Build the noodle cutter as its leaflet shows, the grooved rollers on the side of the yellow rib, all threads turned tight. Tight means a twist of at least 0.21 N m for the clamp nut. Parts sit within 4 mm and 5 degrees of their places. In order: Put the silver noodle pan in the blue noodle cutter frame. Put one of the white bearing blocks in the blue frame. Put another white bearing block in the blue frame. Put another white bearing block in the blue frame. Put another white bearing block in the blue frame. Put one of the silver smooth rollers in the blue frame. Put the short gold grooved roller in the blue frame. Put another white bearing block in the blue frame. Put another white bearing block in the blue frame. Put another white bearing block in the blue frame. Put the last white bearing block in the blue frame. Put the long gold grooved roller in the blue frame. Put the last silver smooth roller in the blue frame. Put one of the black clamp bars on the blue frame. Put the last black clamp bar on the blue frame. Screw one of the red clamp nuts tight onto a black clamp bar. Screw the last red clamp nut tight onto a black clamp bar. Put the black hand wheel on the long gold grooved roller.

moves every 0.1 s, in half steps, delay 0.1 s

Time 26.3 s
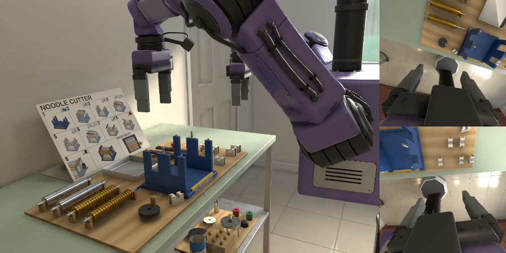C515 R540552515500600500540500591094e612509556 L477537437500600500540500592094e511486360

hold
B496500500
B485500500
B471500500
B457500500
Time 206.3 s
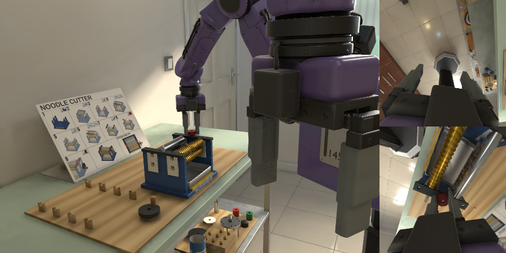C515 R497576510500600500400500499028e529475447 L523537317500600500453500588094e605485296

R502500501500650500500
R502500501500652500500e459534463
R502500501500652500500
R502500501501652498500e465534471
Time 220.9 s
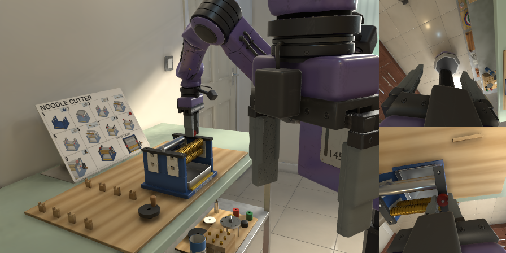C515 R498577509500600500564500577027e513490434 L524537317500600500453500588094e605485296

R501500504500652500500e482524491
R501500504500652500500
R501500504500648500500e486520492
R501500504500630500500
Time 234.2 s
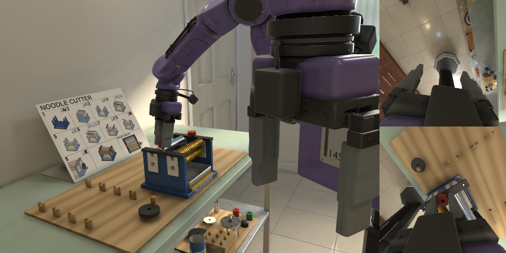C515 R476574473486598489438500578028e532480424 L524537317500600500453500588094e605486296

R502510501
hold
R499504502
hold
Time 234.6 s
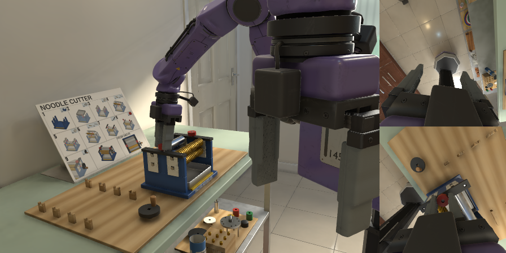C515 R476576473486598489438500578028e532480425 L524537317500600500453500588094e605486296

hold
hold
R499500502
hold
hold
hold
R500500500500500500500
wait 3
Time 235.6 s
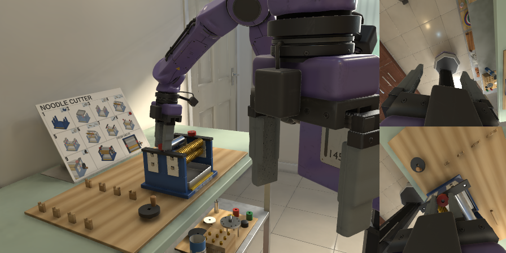C515 R476576473487598489438501578028e532480425 L524537317500600500453500588094e605486296

R500500500500500500512
hold
hold
R501502502506500495500
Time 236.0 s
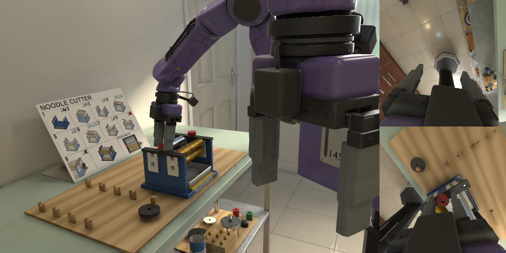C515 R476576473487598489438501578040e532480425 L524537317500600500453500588094e605486296

R501504502512500489500
R501504502518500482500
R502504501519500478500
R502502501516500480500e487520480
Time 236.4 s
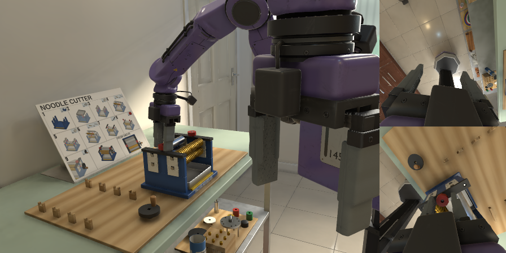C515 R476576473492600495438500578040e531481422 L524537317500600500453500588094e605486296

hold
hold
hold
hold
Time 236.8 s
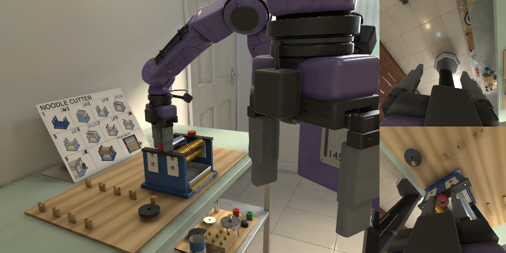C515 R476576473500600500438500578040e529484420 L524537317500600500453500588094e605486297

hold
R498500499500508500460
R500500500500546500500e499498502
R499500502500590500500
R499500502500624500500e501498502
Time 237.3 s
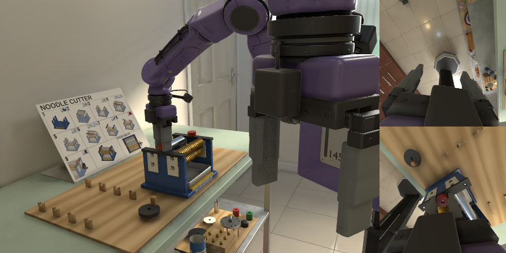C515 R476576473500600500447500585028e529484420 L524537317500600500453500588094e605486297

R499500502500640500500
R499500502500646500500e501498502
R499500502500648500500e500500500
R499500502502650501500
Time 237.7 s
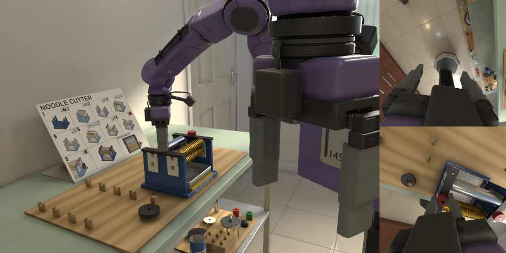C515 R476576473500600500518500598028e529484420 L524537317500600500453500588094e605486297

R499500504502650501500e500500500
R499500504502650501500
R499500504502650501500e501496502
R499500504502650501500
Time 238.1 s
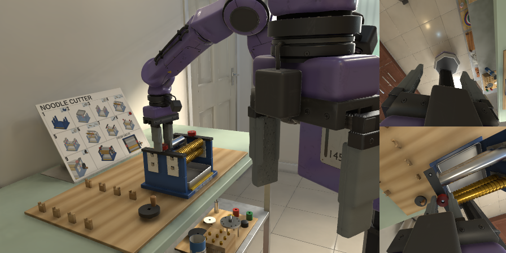C515 R476576473500600500584500555028e529484419 L524537317500600500453500588094e605486297

R499500504500650500500e501496502
R501500504500650500500
R501500504502650501500e503496503
R501500504502650501500
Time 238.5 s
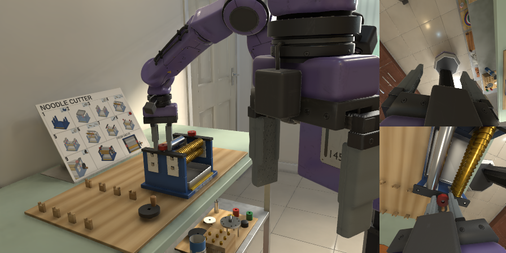C515 R476576473500600500597500477028e529484419 L524537317500600500453500588094e605486296

R501500504502650501500e501498502
R501498504500652500500
R503498505502652501500
R503498505502650501500
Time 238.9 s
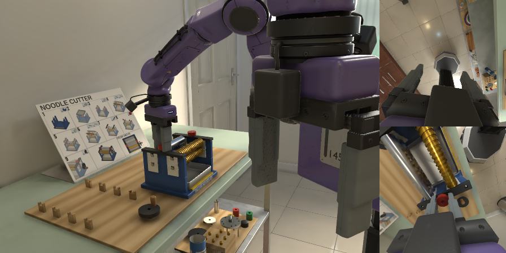C515 R476576473500600500551500414028e529485419 L524537317500600500453500588094e605486296

R503498503502642501500
R503498503502604501500
R503498503502562501500
hold
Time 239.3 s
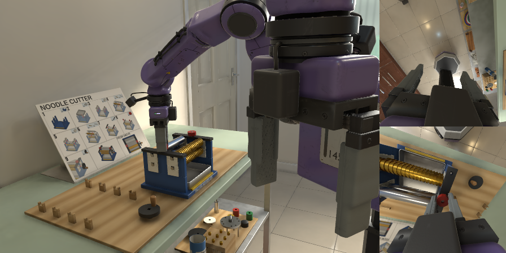C515 R476576473500600500483500401028e528487417 L523537317500600500453500588094e605486297

hold
hold
hold
R503498503500454500510e502498501
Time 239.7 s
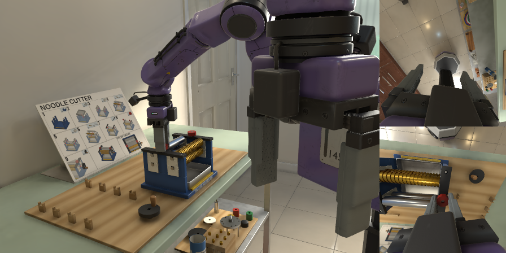C515 R476576473500600500476500403028e528487417 L523537317500600500453500588094e605486297

R503498503500408500509
R503498503500372500500e517468536
R500500500500356500500
R500500500502352501500
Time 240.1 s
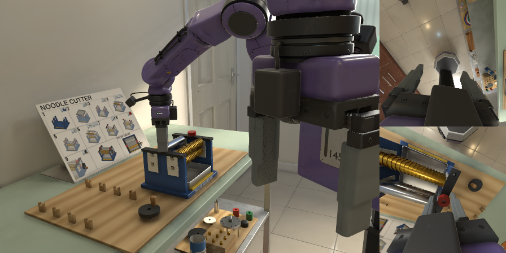C515 R476576473500600500522500402037e529483421 L524537317500600500453500588094e605486297

R498500499502350501500
R501498498500350500500
R500498500500350500500e514474539
R500498500500350500500
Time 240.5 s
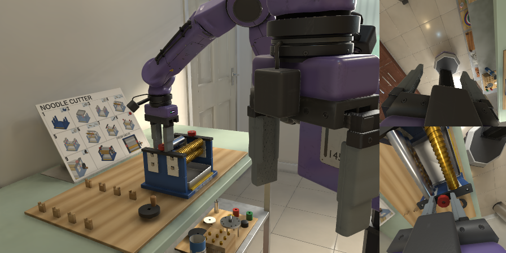C515 R476576473500600500580500440037e532479426 L524537317500600500453500588094e605486297

R500500500500350500500
R500500500501350498500
R500500500501348498500e519478556
R500498500500348500500e514484544
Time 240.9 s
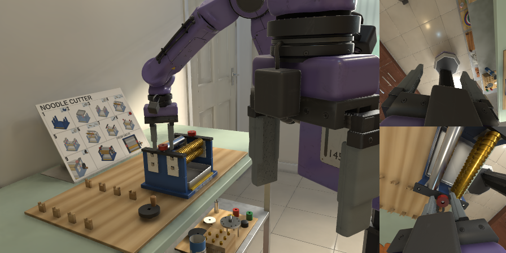C515 R476576473500600500596500527037e535474436 L524537317500600500453500588094e605486296

R500498500500350500500e509490526
R500498500500350500500e504494514
R500500500500350500500e503498505
R500500500500350500500e500500500
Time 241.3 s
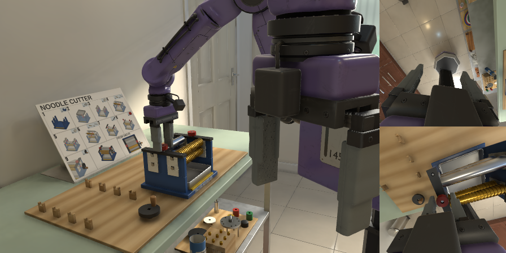C515 R476576473500600500546500589037e536473439 L524537317500600500453500588094e605486296

R500500500500350500500e499502496
R500498500500350500500e501500498
R500498500502350499500e501500498
R500498500502348501500e503498505
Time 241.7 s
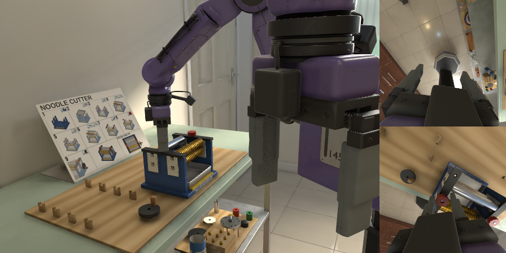C515 R476576473500600500467500594037e536473439 L524537317500600500453500588094e605486296

R500500500502348501500e501498502
R500500500500350500500e500500500
R500500500501350498500e500500500
R500500500501350498500e499500502
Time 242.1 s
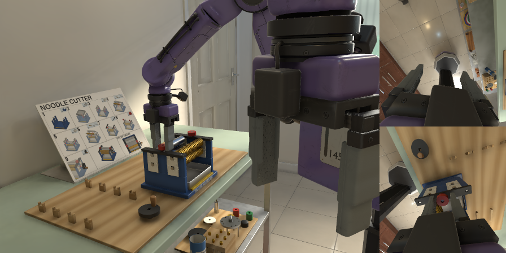C515 R476576473500600500408500540037e536473439 L524537317500600500453500588094e605486296

R500500500501350498500e500500500
R502500501500350500500e506494516
R502500501500356500500
R502500501500394500500
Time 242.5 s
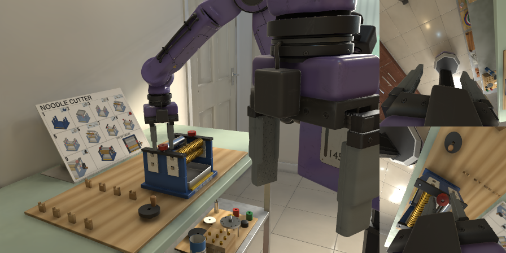C515 R476576473500600500408500461037e537472442 L524537317500600500453500588094e605486296

R500500500500438500500
hold
hold
hold
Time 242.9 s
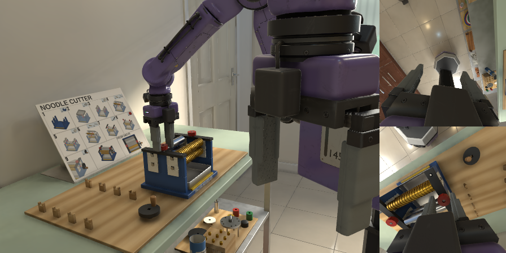C515 R476576474500600500428500431037e538471445 L524537317500600500453500588094e605486296

hold
R500500500500546500463e494506471
R500500500500590500500
R500500500500628500500e481520434
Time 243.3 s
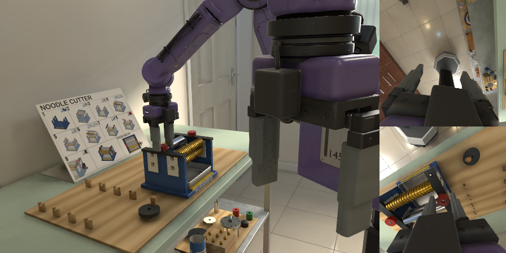C515 R476576473500600500421500438028e537472442 L524537317500600500453500588094e605486296

R502500501500644500500
R502500501500648500500e478526431
R502500501500650500500
R500500500500650500500
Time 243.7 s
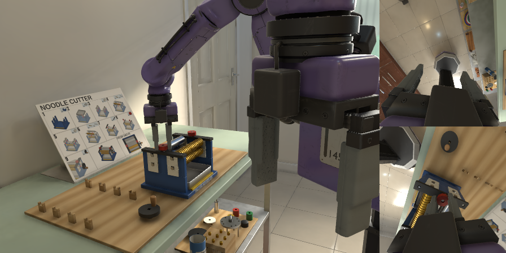C515 R476576473500600500400500510027e534476432 L524537317500600500453500588094e605486297

R500500500502650501500e481530444
R500500500502650501500
R500500500502650501500e483532449
R499500502502650501500
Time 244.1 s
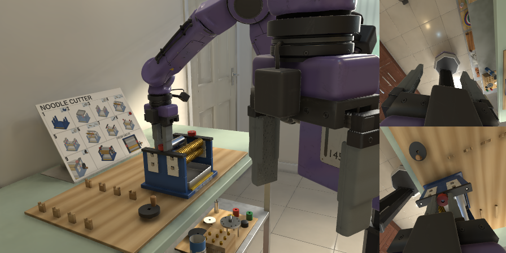C515 R476576473500600500439500579027e531480425 L524537317500600500453500588094e605486296

R499500502502650501500e484532460
R499500502502650501500e492518477
R499500502502652501500
R499500504502652501500e499502496
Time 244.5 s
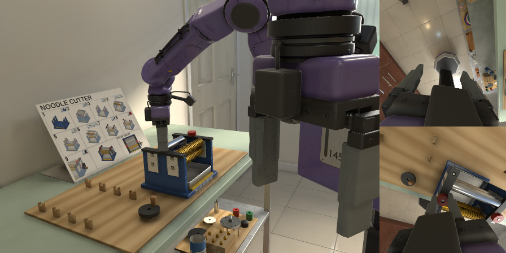C515 R476576473500600500515500599027e529484420 L524537317500600500453500588094e605486296

R499500504502652501500
R499500504502650501500e501498502
R499500504502650501500
R499500504502650501500e501498502
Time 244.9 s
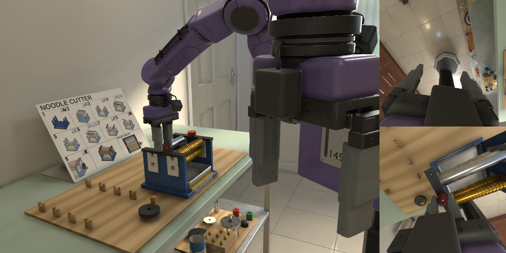C515 R476576473500600500577500564027e529484420 L524537317500600500453500588094e605486296

R499500504502650501500
R501500504502652501500e500500500
R501500504502652501500
R501500504502652501500e500500500
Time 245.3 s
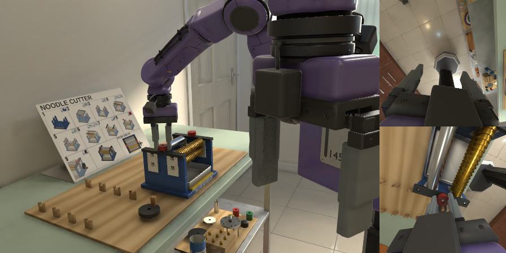C515 R476576473500600500599500488027e529484419 L524537317500600500453500588094e605486296

R501500504502650501500
R501500504502650501500e501496502
R503500505502650501500
R503500505500650500500
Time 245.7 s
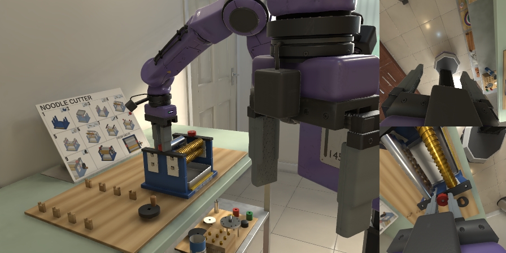C515 R476576473500600500551500414027e529484419 L524537317500600500453500588094e605486296

R503500503500644500500
R503500503502606501500
R503500503502562501500
hold
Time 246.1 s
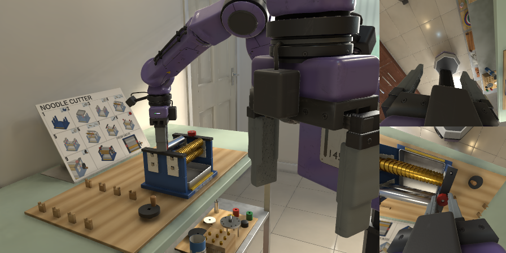C515 R476576473500600500483500401027e528486417 L523537317500600500453500588094e605486296

hold
hold
hold
R503500503500454500511
